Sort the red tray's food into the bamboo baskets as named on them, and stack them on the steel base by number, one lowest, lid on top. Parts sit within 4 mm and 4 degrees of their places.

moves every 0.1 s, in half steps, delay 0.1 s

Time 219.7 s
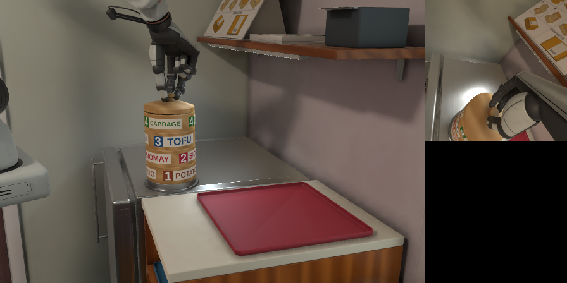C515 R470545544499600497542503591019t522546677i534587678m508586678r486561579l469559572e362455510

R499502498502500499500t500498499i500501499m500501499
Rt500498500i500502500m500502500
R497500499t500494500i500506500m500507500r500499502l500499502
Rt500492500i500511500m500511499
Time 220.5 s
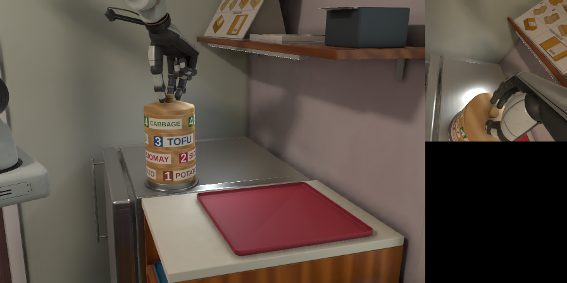C515 R470545544499600498542502591040t521536676i534598678m509598678r486558587l469556579e361455510

R499464498t500487500i500513500m500512500
R495454493t500484500i500515500m500515500r500499504
R489454487t500489500r500501502
R474462467m500505500r500501502
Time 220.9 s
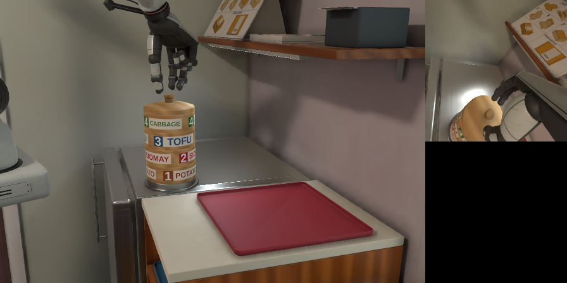C515 R469538543500600498542502591069t521522676i534612678m509612678r486556592l470555584e360454510

R461468449
R448476434
R442482430
R446486435
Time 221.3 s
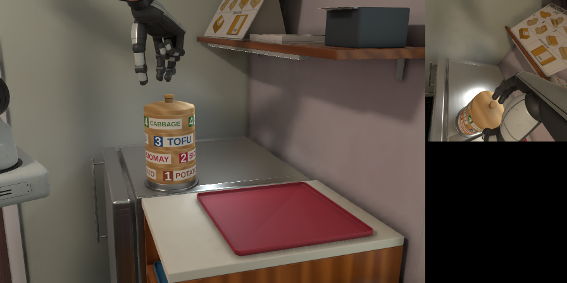C515 R460531531501600498542501591075t521518676i534614678m509615678r486557593l470555584e350455510

R457490446
R469492460
R481494473
R490498485
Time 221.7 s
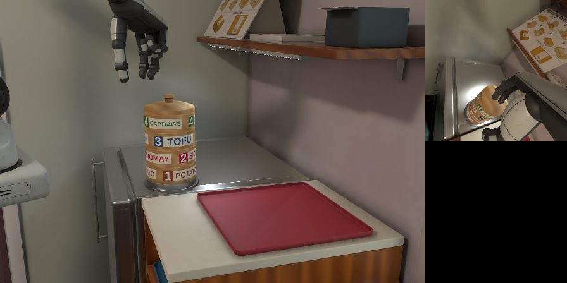C515 R451529521501600499543501590075t521518676i534614678m509615678r486557593l470555584e343456513

hold
hold
hold
hold
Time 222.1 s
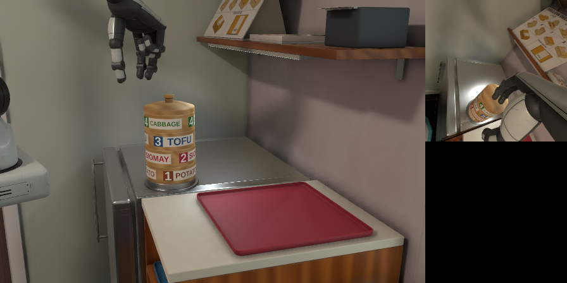C515 R450529520500600498542502591075t521518676i534614678m509615678r486557593l470555584e342456513

R500500500
hold
hold
hold
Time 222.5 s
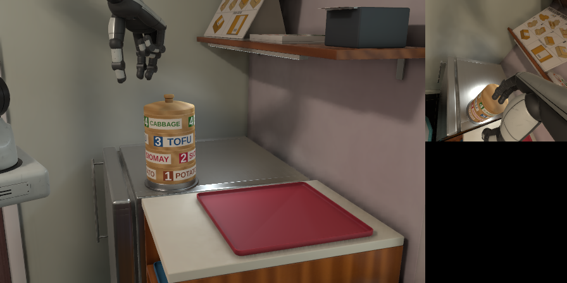C515 R450529520499600498542502591075t521518676i534614678m509615678r486557593l470555584e342456513

hold
hold
hold
hold
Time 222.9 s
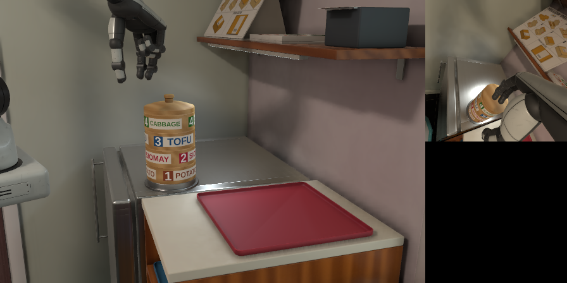C515 R451529520499600498542502591075t521518676i534614678m509615678r486557593l470555584e342456513

done
